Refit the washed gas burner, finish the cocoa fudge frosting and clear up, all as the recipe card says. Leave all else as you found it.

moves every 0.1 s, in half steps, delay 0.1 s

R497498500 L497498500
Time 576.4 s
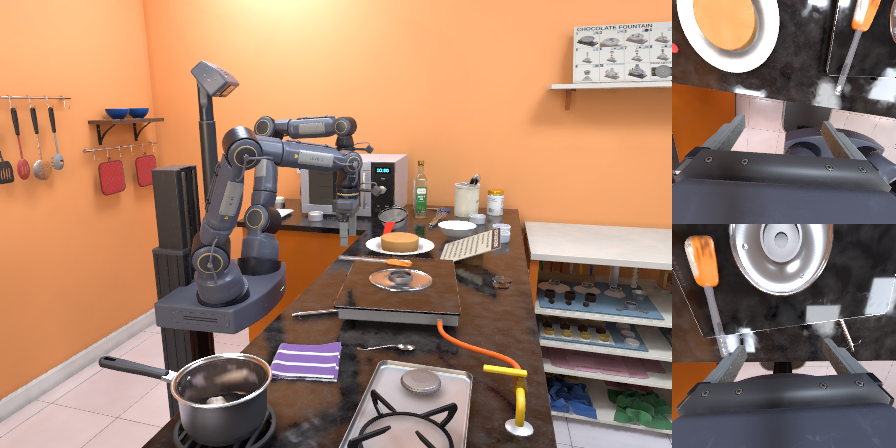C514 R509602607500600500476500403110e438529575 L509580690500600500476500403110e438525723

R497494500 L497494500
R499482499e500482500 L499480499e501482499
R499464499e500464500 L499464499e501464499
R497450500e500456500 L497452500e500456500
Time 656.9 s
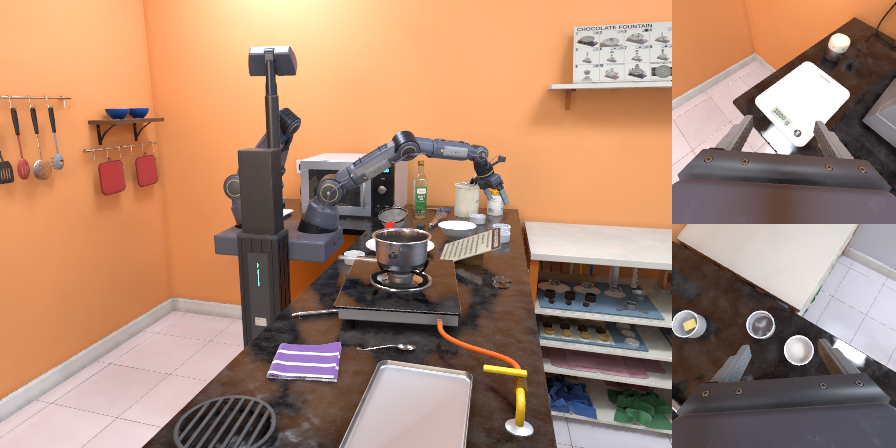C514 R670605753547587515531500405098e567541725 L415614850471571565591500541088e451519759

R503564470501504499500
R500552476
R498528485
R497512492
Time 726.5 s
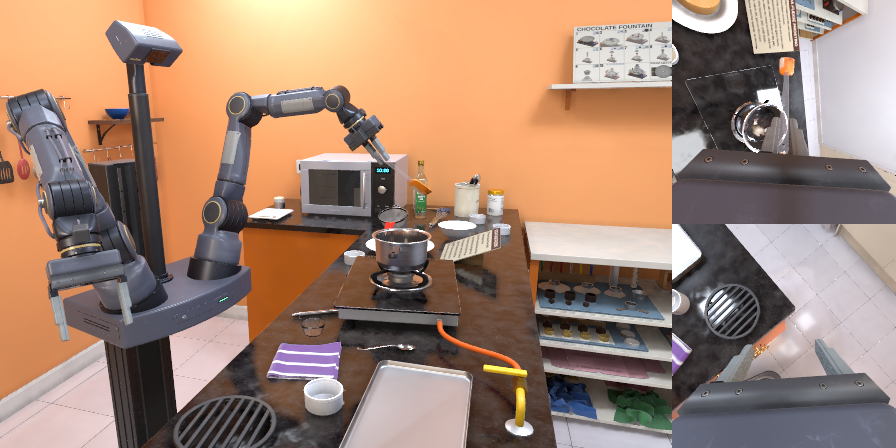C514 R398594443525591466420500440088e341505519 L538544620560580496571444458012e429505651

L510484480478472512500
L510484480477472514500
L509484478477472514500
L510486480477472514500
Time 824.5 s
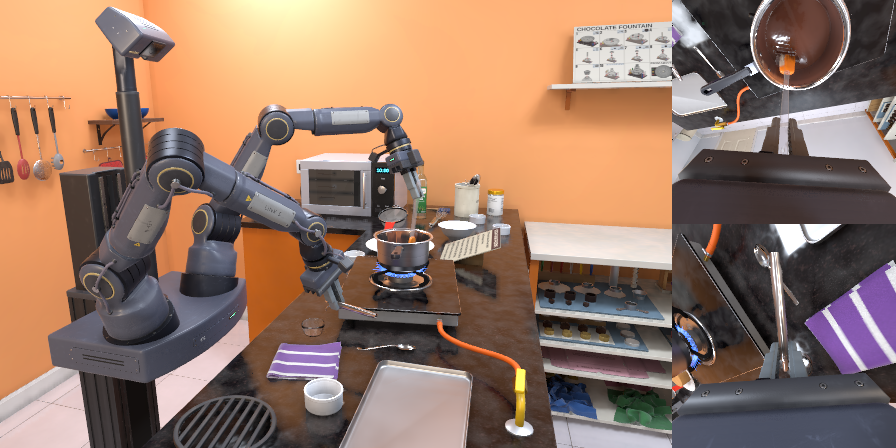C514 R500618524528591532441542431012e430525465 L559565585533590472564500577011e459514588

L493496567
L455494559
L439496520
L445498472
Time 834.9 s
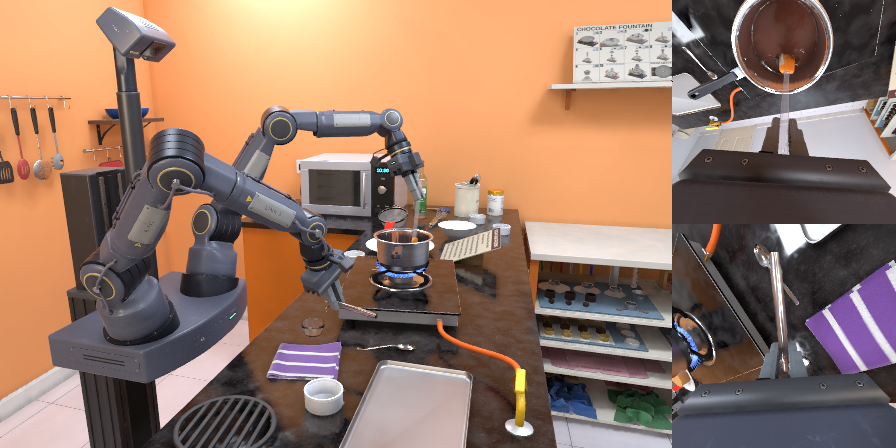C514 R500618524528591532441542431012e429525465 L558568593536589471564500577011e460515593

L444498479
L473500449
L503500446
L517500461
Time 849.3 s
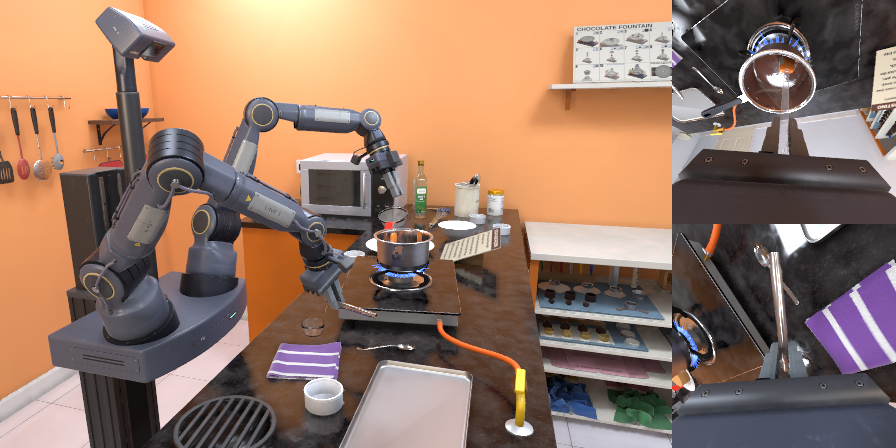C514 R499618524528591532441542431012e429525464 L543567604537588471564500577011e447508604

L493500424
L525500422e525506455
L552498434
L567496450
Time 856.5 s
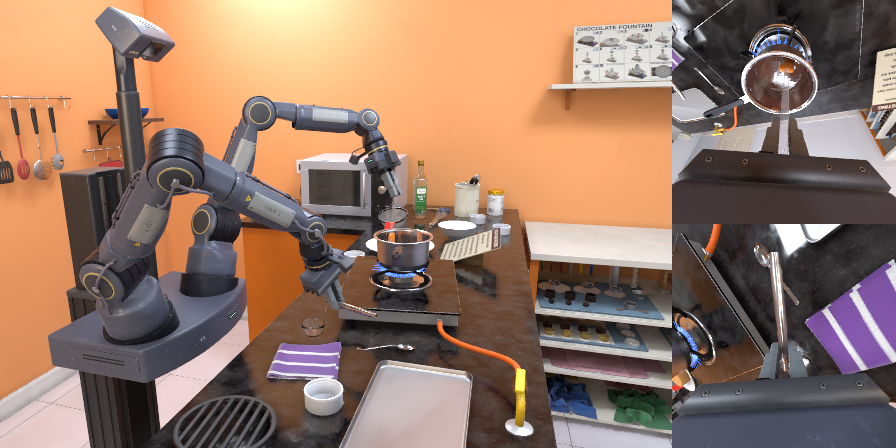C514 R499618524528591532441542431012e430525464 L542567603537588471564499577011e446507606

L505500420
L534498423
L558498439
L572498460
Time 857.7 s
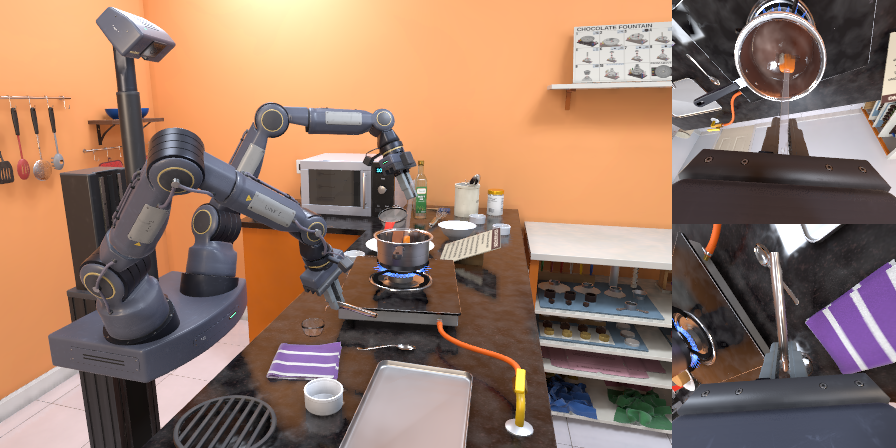C514 R499618524528591532441542431012e429525465 L552567595537588471563499577011e455511601

L523500439
L558500463
L557500509
L535498551
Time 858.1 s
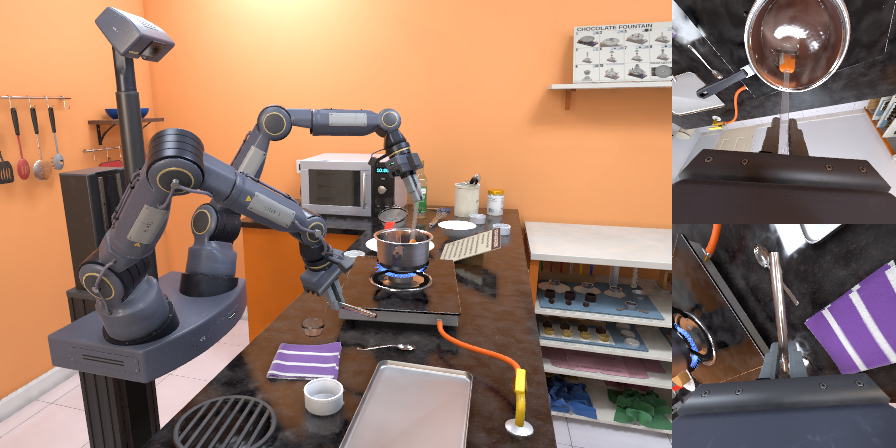C514 R500618524528591532441542431012e430525465 L559568585535589471564500577011e458513596

L501496574
L468496577
L442496564e456472525
L426496546
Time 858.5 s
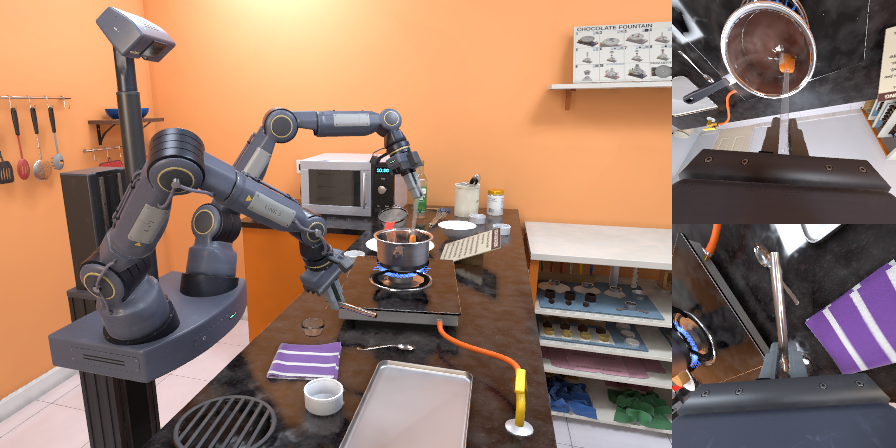C514 R500618524528591532441542431012e429525465 L558568600536588471564500577011e460515601

L415496520
L416498494
L443500459
L477500430
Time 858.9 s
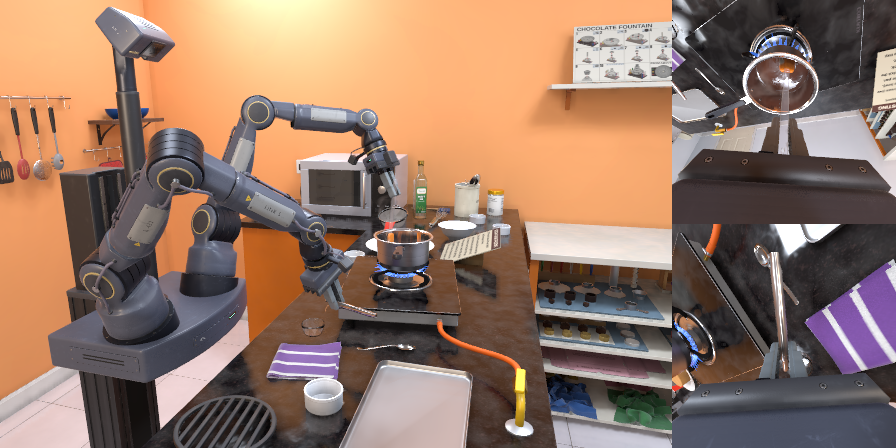C514 R499618524528591532441542431012e430525464 L542567603537588470564499577011e445507607

L513498420
L537498423
L558498445
L573498464
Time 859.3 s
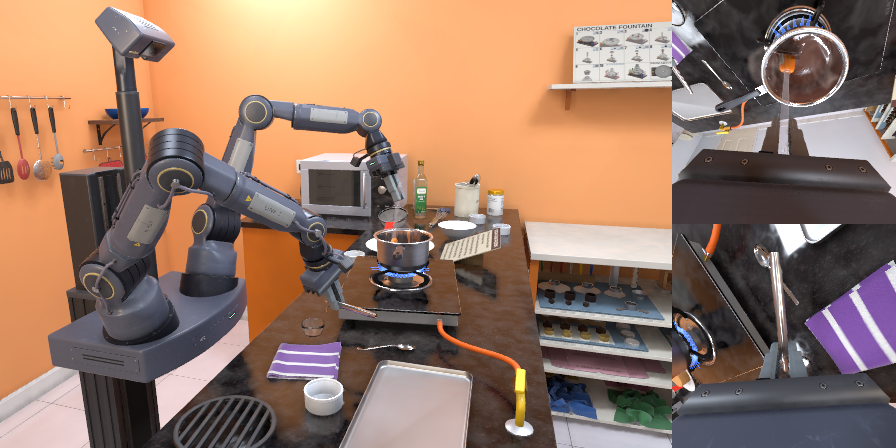C514 R500618524528591532441542431012e430525465 L546568587535589471564500577011e445507602

L577498492
L570498521
L541498553
L505498575
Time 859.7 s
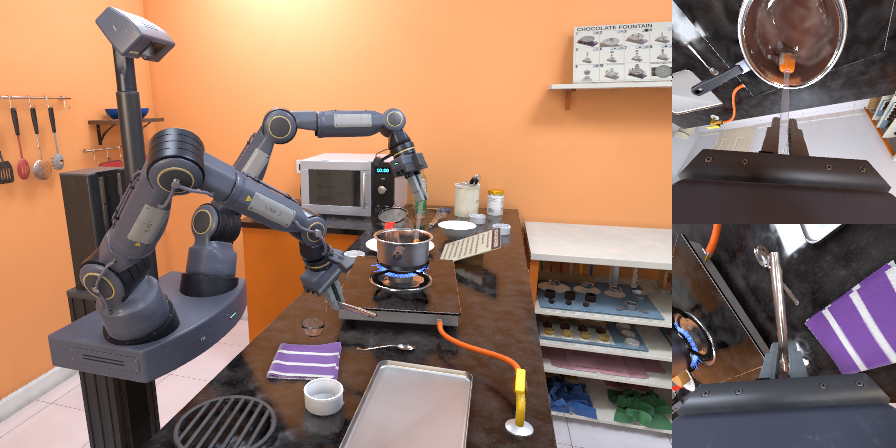C514 R500618524528591532441542431012e430525465 L562568587535589471564500577011e461515596

L468496579
L444496568
L428496537
L425498505
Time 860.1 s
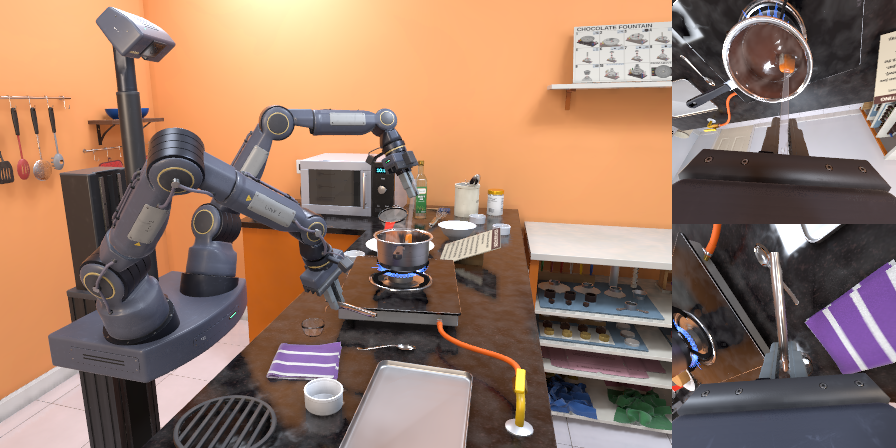C514 R499618524528591532441542431012e429525465 L555568602536588471563500577011e458513603

L454498467
L497498443
L540500456
L558500490
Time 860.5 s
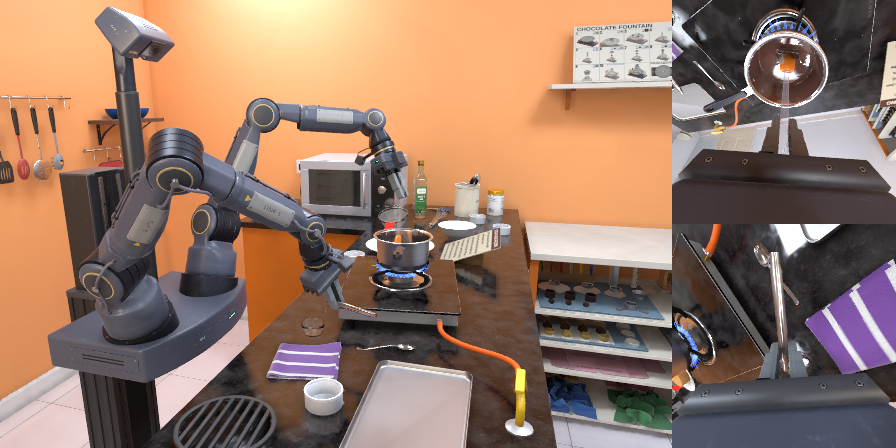C514 R499618524528591532441542431012e430525464 L549567595536589471564500577011e449509603

L536498532
L494496560
L450496555
L423496528
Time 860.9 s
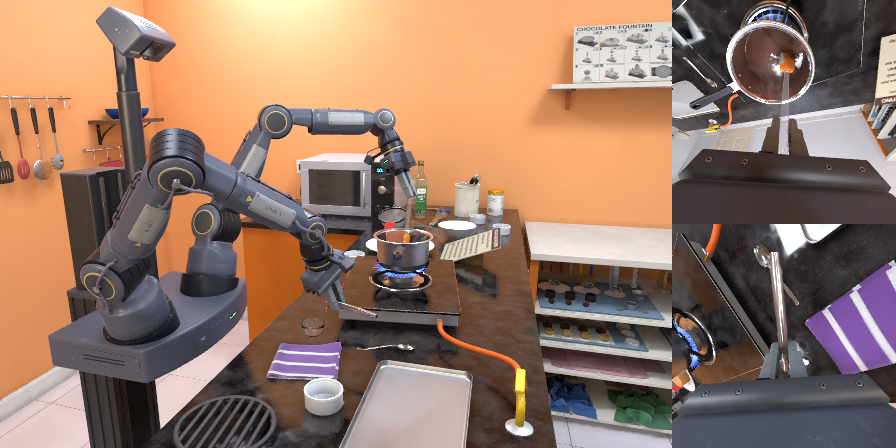C514 R500618524528591532441542431012e430525464 L554568603536589471563500577011e457512603

L422498491
L439498466
L467500456
L488498460
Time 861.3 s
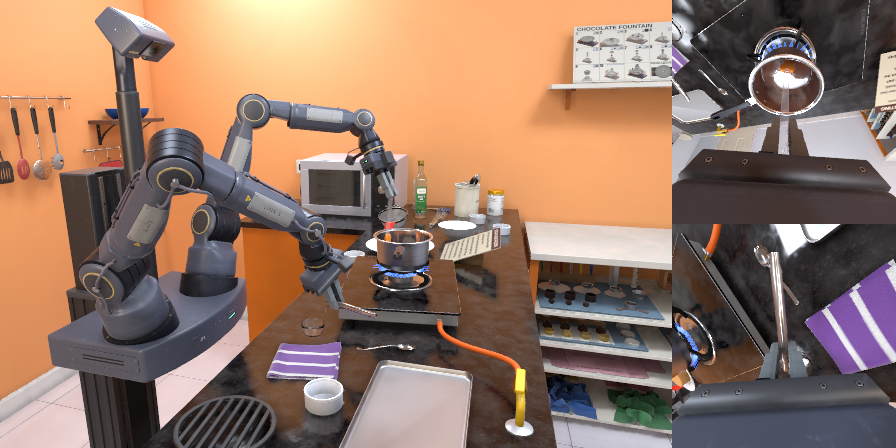C514 R499618524528591532441542431012e430525464 L540567600537588471564499577011e442506608

L497498473
L498498487
L498498496
hold
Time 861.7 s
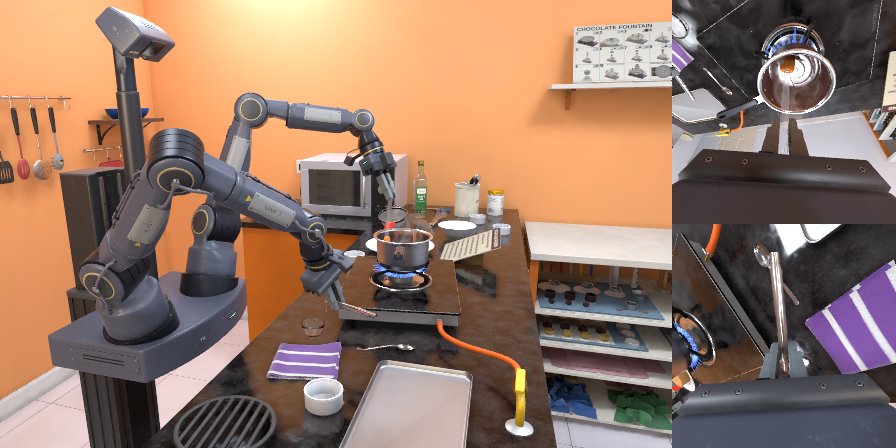C514 R500618524528591532441542431012e430525464 L540568596536589471564500577011e441506607

hold
hold
hold
L506498478
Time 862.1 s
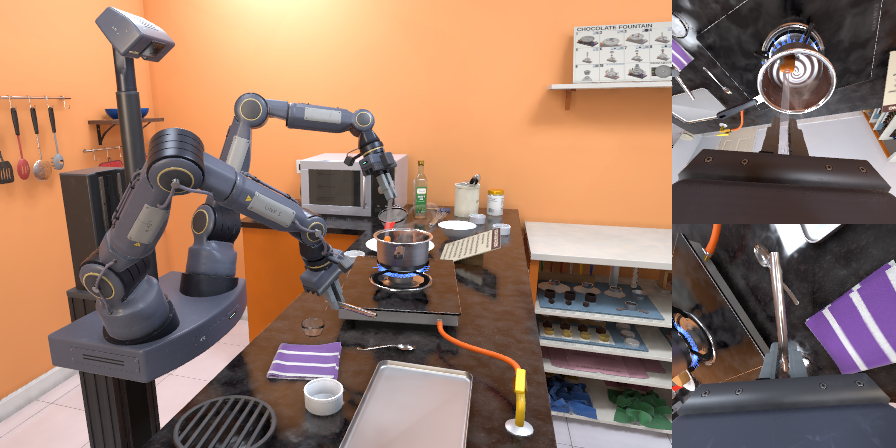C514 R500618524528591532441542431012e430525465 L540568596536589471564500577011e441506607

L518498457
L538498446
L558498450
L573498467
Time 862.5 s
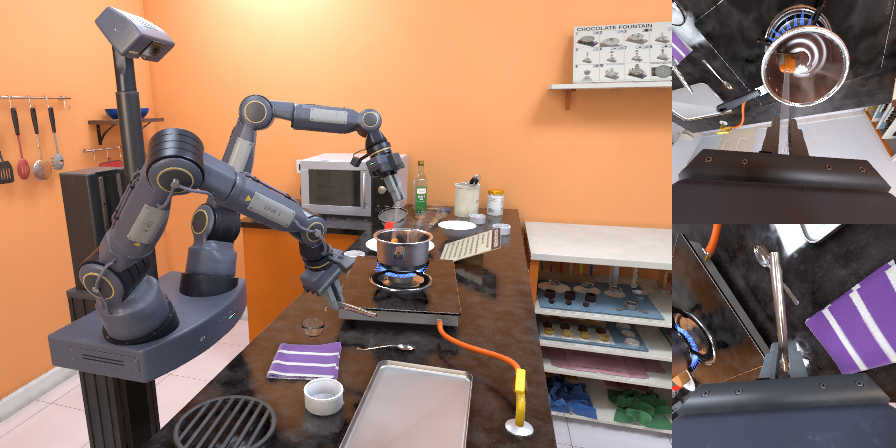C514 R499618524528591532441542431012e430525465 L546568587535589471564500577011e445507603

L577498489
L562498527
L541498556
L505496575
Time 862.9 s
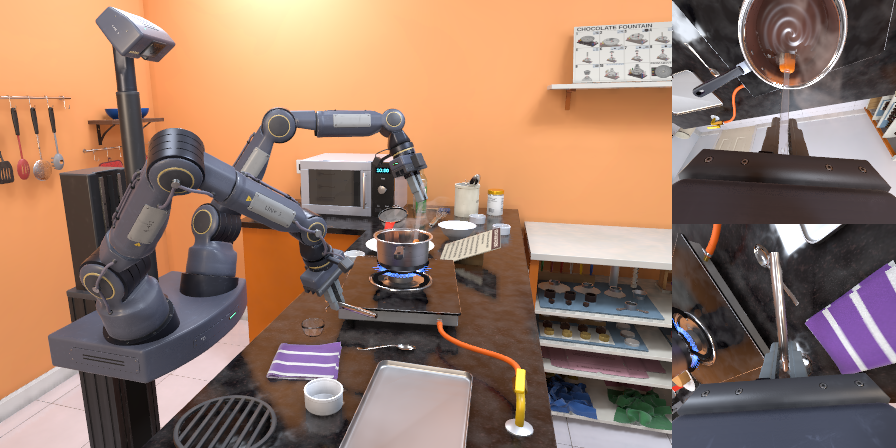C514 R500618524528591532441542431012e430525465 L561568588535589471564500577011e461515597

L471498576
L444496565
L427496547
L419496521
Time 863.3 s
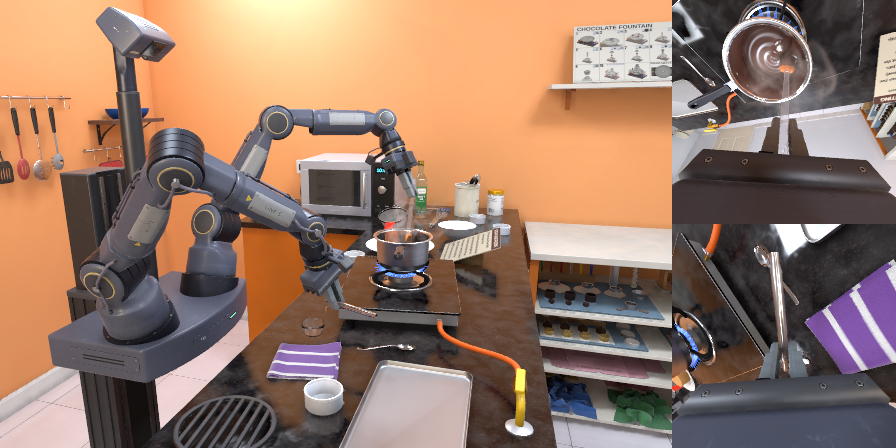C514 R499618524528591532441542431012e429525464 L554567603536588470564500577011e457513604

L416498497
L440498462
L470500435
L512500427
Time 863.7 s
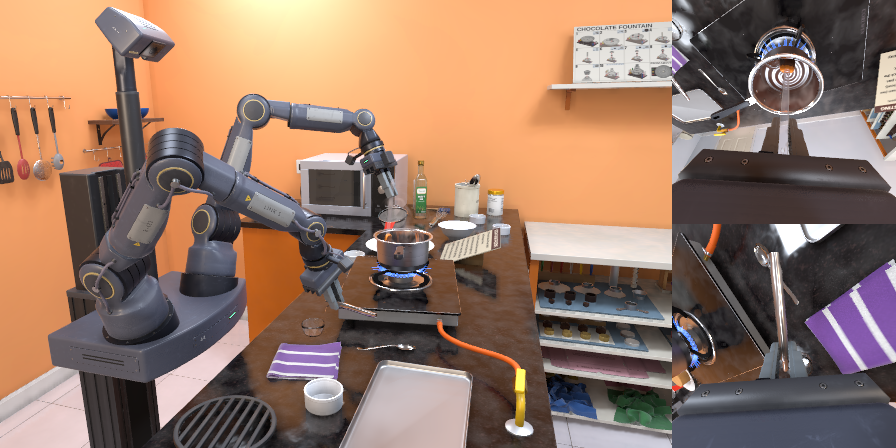C514 R499618524528591532441542431012e430525464 L540567600536588471564499577011e442506609

L542500441
L554498485
L547498529
L507496558
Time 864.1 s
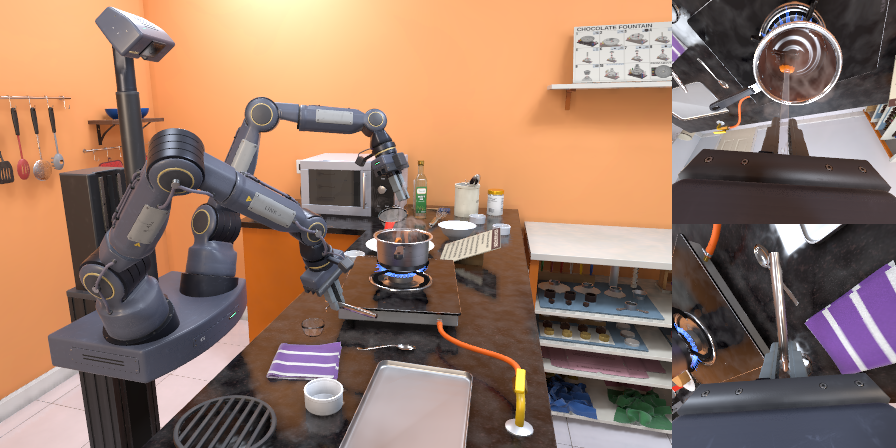C514 R500618524528591532441542431012e430525465 L549568592535589471564500577011e449508603

L463496556
L440496521
L442498475
L479498440e482492484
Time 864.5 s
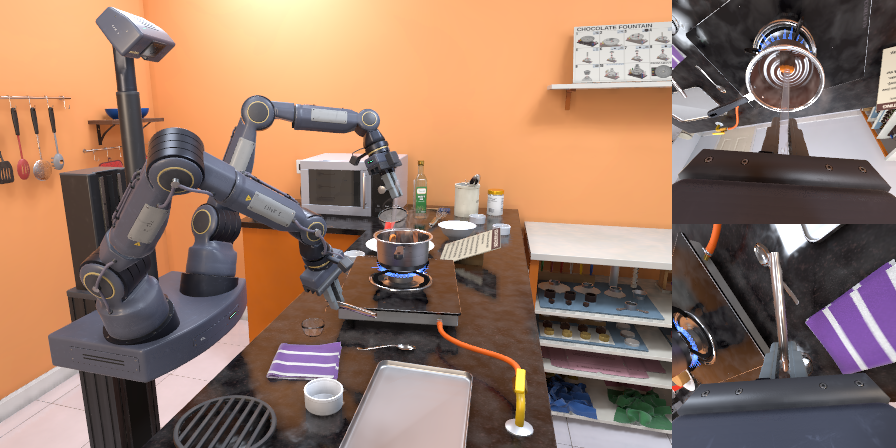C514 R499618524528591532441542431012e429525465 L543567599536588470564500577011e445507607

L519498428
L551500435
L569500454
L576498482
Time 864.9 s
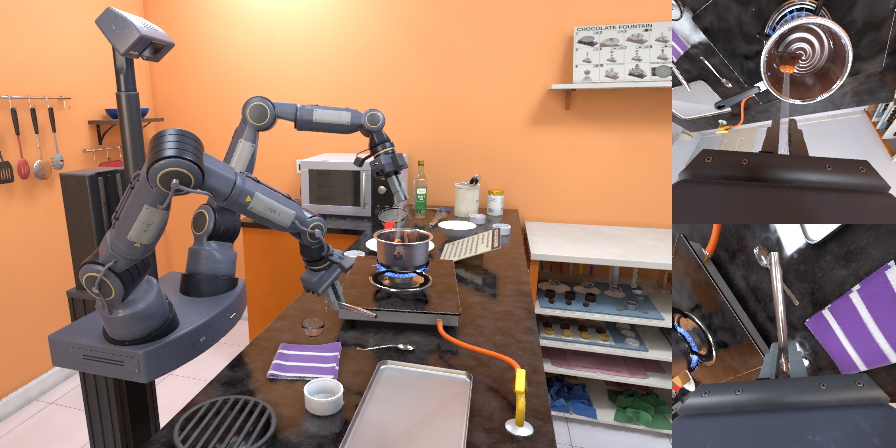C514 R500618524528591532441542431012e430525464 L548568586535589471564500577011e447508601

L577496508
L550498543
L518498570
L481496580
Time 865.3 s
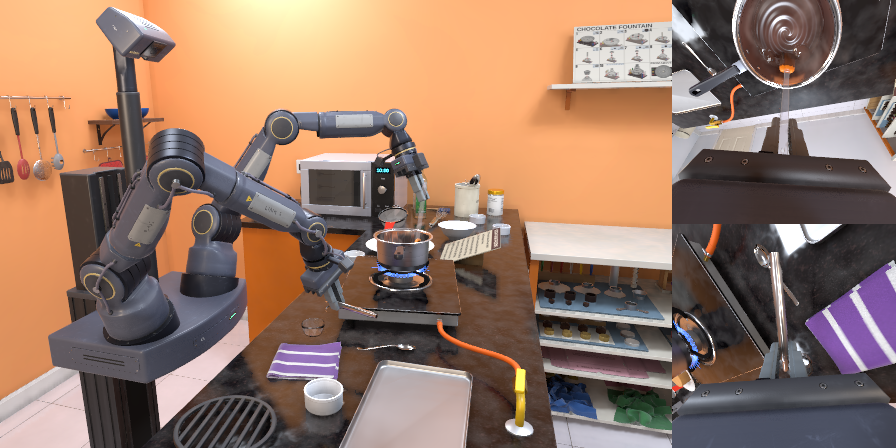C514 R500618524528591532441542431012e429525465 L562568590535589470564500577011e462516597

L457496574
L435496554
L421498534
L417498505
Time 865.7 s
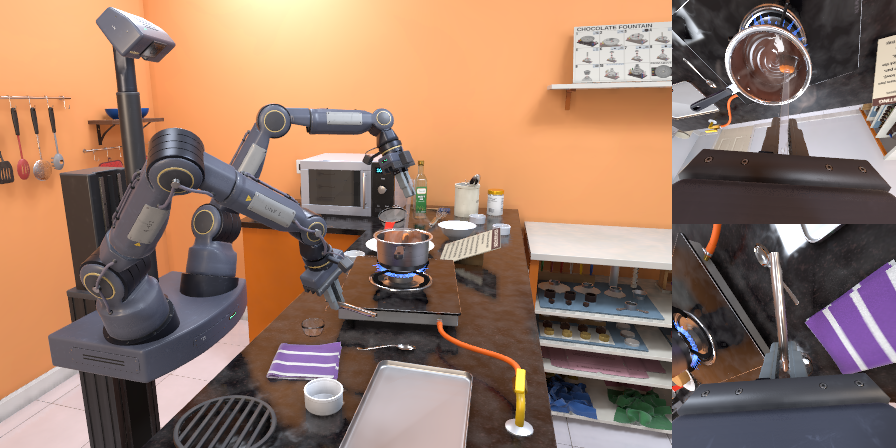C514 R500618524528591532441542431012e429525464 L552568604536588471564500577011e456512605

L424498477
L454498447
L491498424
L527500419
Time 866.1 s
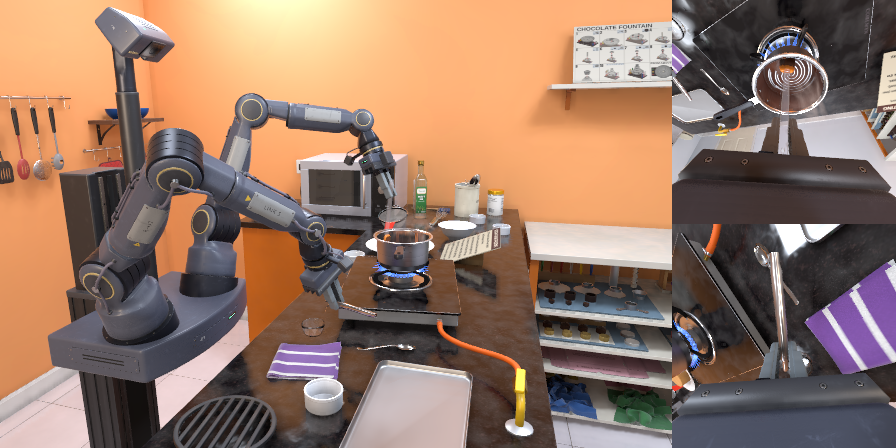C514 R499618524528591532441542431012e430525464 L540567597536589471564500577011e441506609

L551498432
L567498453
L574498475
L560498514
